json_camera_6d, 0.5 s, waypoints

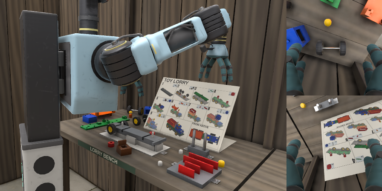R 300 -78 967, -4 98 18, -49 -17 85, 112, tips 19 -66 131, 19 66 131, -19 66 131, -19 -66 131. L -71 -15 1447, -4 99 17, -92 -10 38, 112, tips 19 64 131, 19 -64 132, -19 -64 132, -19 64 132. Base. Camera 389, 4 -98 -18
{"right": {"position": [0.300, -0.078, 0.967], "rotation": [-0.868, 0.050, -0.494, -0.494, -0.174, 0.852], "gripper": 0.112, "thumb": [0.019, -0.066, 0.131], "index": [0.019, 0.066, 0.131], "middle": [-0.019, 0.066, 0.131], "ring": [-0.019, -0.066, 0.131]}, "left": {"position": [-0.071, -0.015, 1.447], "rotation": [-0.389, 0.138, -0.911, -0.920, -0.103, 0.377], "gripper": 0.112, "thumb": [0.019, 0.064, 0.131], "index": [0.019, -0.064, 0.132], "middle": [-0.019, -0.064, 0.132], "ring": [-0.019, 0.064, 0.132]}, "base": [0.000, 0.000, 0.000]}

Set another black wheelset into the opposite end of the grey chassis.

{"right": {"position": [0.300, -0.078, 0.968], "rotation": [-0.868, 0.050, -0.493, -0.494, -0.175, 0.852], "gripper": 0.112, "thumb": [0.019, -0.066, 0.131], "index": [0.019, 0.066, 0.131], "middle": [-0.019, 0.066, 0.131], "ring": [-0.019, -0.066, 0.131]}, "left": {"position": [-0.049, 0.037, 1.483], "rotation": [-0.388, 0.147, -0.910, -0.921, -0.106, 0.376], "gripper": 0.112, "thumb": [0.019, 0.064, 0.131], "index": [0.019, -0.064, 0.132], "middle": [-0.019, -0.064, 0.132], "ring": [-0.019, 0.064, 0.132]}, "base": [0.001, 0.001, -0.001]}
